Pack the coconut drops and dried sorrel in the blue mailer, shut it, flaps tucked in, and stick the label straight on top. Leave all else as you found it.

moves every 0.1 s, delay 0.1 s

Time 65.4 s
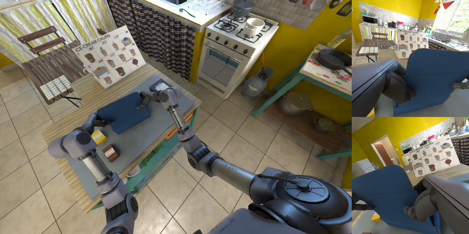C562 R449637342429554455446500584006t514535623i521556625m505556624r489555621l471554610e529638273 L419636321557571542560500420005t516464624i521444625m505445624r488445621l471447610e451640225

R501500503500504500500t500501500i500501500l500502500 L497501501500496500500m500499500r500499500
R503500505500505500500t500500499i500501500m500501500r500502500 L496501500500495500500t500500499i500499499m500498500l500498500
R506500506500506500500t500500499i500501499m500502500r500502500l500502500 L496500499500494500500t500500499i500499500r500498500l500498500
R508500507500508500500t500499499i500502499m500503500r500503500l499504500 L494500497500492500500t500501500i500498500m500497500r500497500l499496500
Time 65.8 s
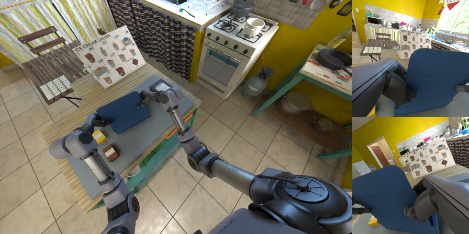C562 R450637344426554459452500588011t514532624i522559626m505558625r488556621l470555610e529638272 L417636322554571545564500423010t515467623i522441625m505443624r488444621l470444610e453640225

R510501508500509500500t500495500i501508499m500507500r499508500l498507500 L491500496500491500500t500506500i501492499m500492500r499491500l498492500
R513501509501510500500t501490500i501512499m500511500r499511500l498512500 L489500494500490501500t500511501i501488499m500488501l498488500
R517500511501512500500t501487500i501514499m500511501l497514500 L487500491500488501500t500513500i501487499m500489501r499488501l498490500
R519500511500512500500t501491501r499509500 L486501488500487500500m500493501r499491501l498492500
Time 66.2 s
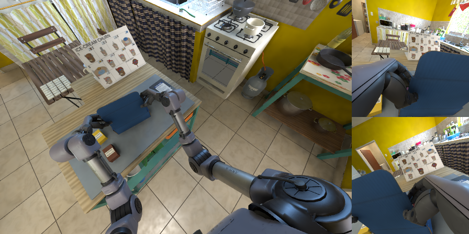C562 R455637348421554470464500593029t514524624i523570625m505567624r488566621l468565610e531641269 L413636320547571553575500433029t515476624i523430625m505433625r488436621l468434610e455642224

R521501510500510500500t500498501i500502501 L485501485500490500500t500502500i500499500l499494500
R521502507500506500500t500503500i500497501 L486498485500494500500t500498501i500502501
R514504500503499503500t500503500 L494488491499503499500i500503501
R509508493507493505500 L503476499499511498500
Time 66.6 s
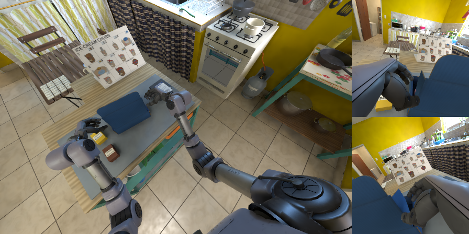C562 R463637352418553480476499597037t515520624i523574625m505572625r487573621l467573610e535643267 L407636314541571558582500443038t515480624i523426625m505428625r487428622l466427610e455644220

R505508490509490506500i500499500 L508462506499514498500
R505508489511488507500 L513454510498515498500
R505506489512488507500 L519453514498512499500
R506506489513488507500 L525455517499510499500
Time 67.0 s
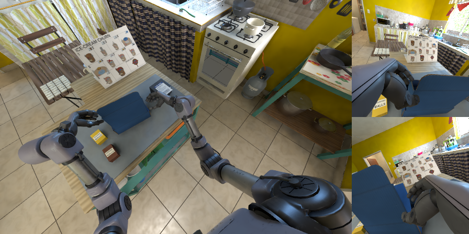C562 R466641347417549475462482591036t515521624i523572625m505572625r487573621l467573610e545647266 L412619316553571547569496428036t515479625i523428626m505428625r487428622l466427610e446638226

R505507488513488506500 L531460520499507498500
R504507488513489506500 L533465523498506498500
R502507487513489507500 L535474525498505498500
R501509485514489507500 L535482525498505498500
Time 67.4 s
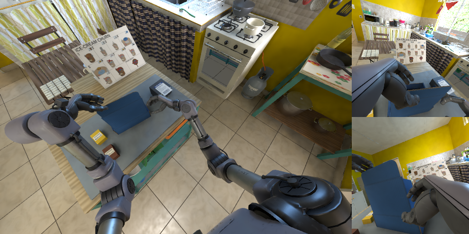C562 R467643342417547470450462578036t515521624i523572625m505572625r487573621l467573610e553649266 L425603325559570539561493421036t515479625i523428626m505428625r487428622l466427610e450626242

R499509483514490506500 L528496518498505498500
R497510482514490506500 L516506510499504499500
R494512480515490506500 L506508504
R492512480515491506500 L501504502500500499500
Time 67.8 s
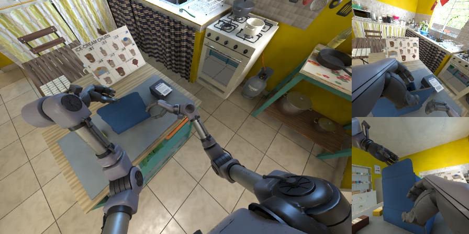C562 R466647334418546468444442559036t515521624i523572625m505572625r487573621l467573610e558649266 L435602331563570534556490418036t515479625i523428626m505428625r487428622l466427610e458620249

R489513479515491505500
R487514478515491505500
R484516475516491505500
R481518474516491505500
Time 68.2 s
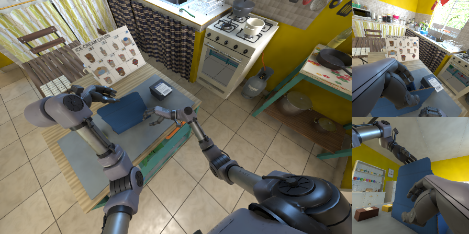C562 R461653325418547468443426536036t515521624i523572625m505572625r487573621l467573610e556649264 L435602332564569534556489418036t515479625i523428626m505428625r487428622l466427610e459620249

R477518475516492504500
R473519476516492504500
R470520479516493502500
R469518484516495501500
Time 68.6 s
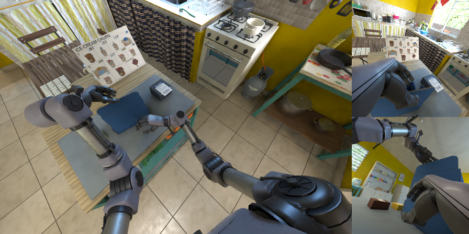C562 R451662314419550469445417511036t515521624i523572625m505572625r487573621l467573610e547649262 L435602332564569534556489418036t515479625i523428626m505428625r487428622l466427610e459620249

R474512493512498500500
R482507502508500499500
R492503504504500499500
R497500502502500499500
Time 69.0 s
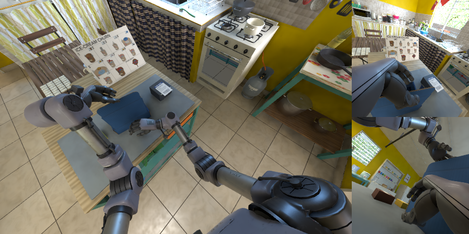C562 R441666313420554475445417496036t515521624i523572625m505572625r487573621l467573610e537646263 L435602332564569534556489418036t515479625i523428626m505428625r487428622l466427610e459620249

hold
R500500500
Rt500502500i500499500m500498500r500499500l500499500 L500501500t500497500i500503500m500502500r500502500l500501500
R499501502t500505500i500495500m500495500r500495500l501496500 L500506499t500494500i499506500m500505500r500505500l501504500
